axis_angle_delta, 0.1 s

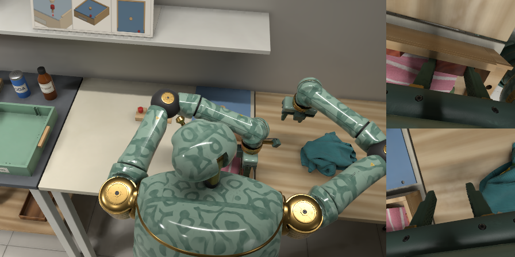R 574 -271 162, 31 5 -95, 1 -100 -5, 51. L 393 -118 78, 1 1 -100, -100 -2 -1, 45. Base. Camera -399 2 1213, 64 6 -77, 11 -99 2

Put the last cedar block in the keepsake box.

right position: 0.0 0.0 0.0
left position: 0.0 0.0 -0.2; rotation: -0.98 0.04 0.19 0.1; gripper: 3.5
base: 0.0 0.0 0.0
